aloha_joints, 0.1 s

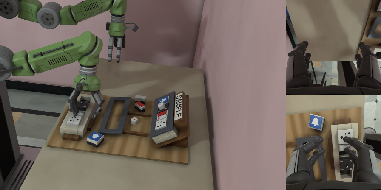R joints -17 -39 87 59 105 147 -44, 409 -161 82, -1 -26 -96, -100 6 -1, 51, tips 18 -33 146, 18 34 147, -18 41 150, -18 -33 147. L joints 3 -30 96 50 111 158 -162, 455 219 149, 0 0 -100, 0 -100 0, 126, tips 18 74 147, 18 -74 147, -18 -74 147, -18 74 147. Torso joints 675. Base. Camera 677 -1062 805, -6 82 -56, 99 11 6
[0.057, -0.518, 1.667, 0.880, 1.946, 2.751, -2.823, 1.00, 0.018, 0.074, 0.147, 0.018, -0.074, 0.147, -0.018, -0.074, 0.147, -0.018, 0.074, 0.147, -0.301, -0.680, 1.527, 1.037, 1.834, 2.565, -0.763, 0.40, 0.018, -0.033, 0.146, 0.018, 0.034, 0.147, -0.018, 0.041, 0.150, -0.018, -0.033, 0.147, 0.675, 0.000, 0.000, 0.000]

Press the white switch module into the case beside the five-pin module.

[0.058, -0.516, 1.664, 0.880, 1.947, 2.750, -2.823, 1.00, 0.018, 0.074, 0.147, 0.018, -0.074, 0.147, -0.018, -0.074, 0.147, -0.018, 0.074, 0.147, -0.261, -0.428, 1.442, 0.875, 1.827, 2.649, -0.568, 0.39, 0.018, -0.032, 0.146, 0.018, 0.032, 0.147, -0.018, 0.053, 0.149, -0.018, -0.031, 0.147, 0.675, 0.000, 0.000, 0.000]
